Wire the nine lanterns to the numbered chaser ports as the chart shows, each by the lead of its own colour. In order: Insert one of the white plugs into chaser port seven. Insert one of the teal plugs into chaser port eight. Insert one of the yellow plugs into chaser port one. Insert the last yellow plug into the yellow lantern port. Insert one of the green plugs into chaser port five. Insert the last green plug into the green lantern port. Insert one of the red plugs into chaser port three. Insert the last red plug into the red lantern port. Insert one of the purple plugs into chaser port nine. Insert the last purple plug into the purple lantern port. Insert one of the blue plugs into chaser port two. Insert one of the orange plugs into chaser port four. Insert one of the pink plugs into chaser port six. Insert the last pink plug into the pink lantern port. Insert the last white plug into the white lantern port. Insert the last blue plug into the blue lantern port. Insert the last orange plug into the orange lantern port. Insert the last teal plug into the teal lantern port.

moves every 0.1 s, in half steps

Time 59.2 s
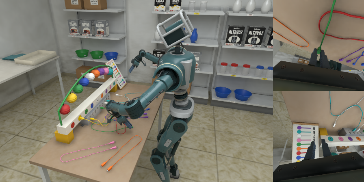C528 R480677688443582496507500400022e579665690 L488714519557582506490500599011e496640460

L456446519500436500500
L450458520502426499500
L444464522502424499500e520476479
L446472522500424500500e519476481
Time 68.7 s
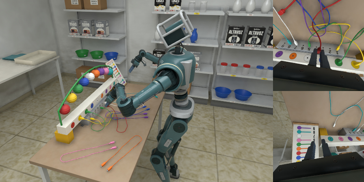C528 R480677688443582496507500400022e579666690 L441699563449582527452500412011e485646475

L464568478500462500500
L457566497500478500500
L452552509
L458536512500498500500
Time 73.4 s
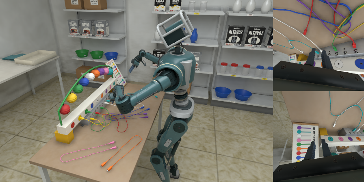C528 R480677688443582496507500400022e579666690 L456703582478581554407500463022e482645480

L562538556497544499500e481510544
L551532547497530499500
L536522535498518501500
L523512520
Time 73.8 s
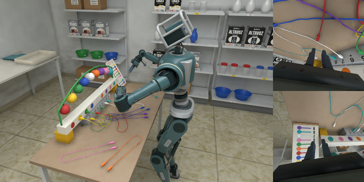C528 R480677688443582496507500400022e579666690 L466709592491582557401500485022e478648488

L511504509500502500500
hold
hold
hold
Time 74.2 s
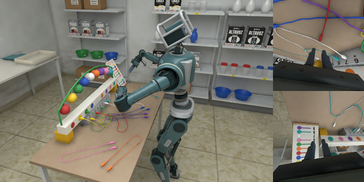C528 R480677688443582496507500400022e579666690 L468710593492582557401500487022e478649489

L499522498
L499544498
L499558498
L499558498500498500500
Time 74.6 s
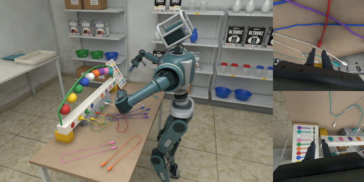C528 R480677688443582496507500400022e579666690 L468718593492582557401500487022e479652490

L502546499
L500526500500500500478
L498510501
hold
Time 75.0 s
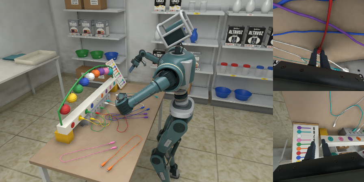C528 R480677688443582496507500400022e579666690 L468724593492582557401500487011e480655491

hold
L500500500
L499488496
L496470493500498500500
L488444481500494500500
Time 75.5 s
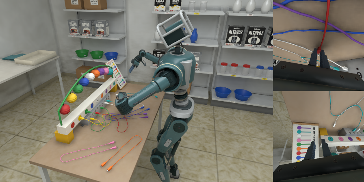C528 R480677688443582496507500400022e579666690 L468722592492582557401500486011e480654490

L481428468500488500500
L471422448500480500500e506454446
L459424431500474500500e515450434
L451430415500470500500e527452426
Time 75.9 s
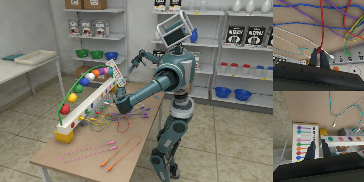C528 R480677688443582496507500400022e579666690 L462706582484582555404500473011e482645480

L447436406500466500500e535454426
L445442400500462500500
L442450397500460500500
L440464393500458500500
